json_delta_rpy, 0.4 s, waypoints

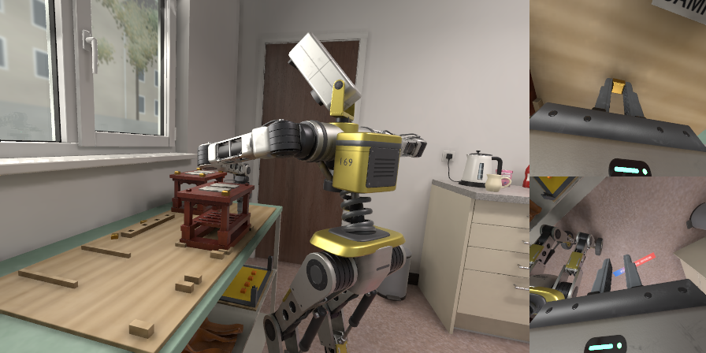R 300 -341 241, 0 1 -100, 42 -91 -1, 22. L 490 128 25, 0 -1 -100, 73 -69 1, 20. Base. Camera -543 642 357, 85 -52 -13, -52 -85 5

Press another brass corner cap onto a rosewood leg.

{"right": {"position": {"x": -0.1, "y": 0.1, "z": 0.1}}, "left": {"position": {"x": -0.3, "y": -0.1, "z": 18.6}, "grip": 0.00}}
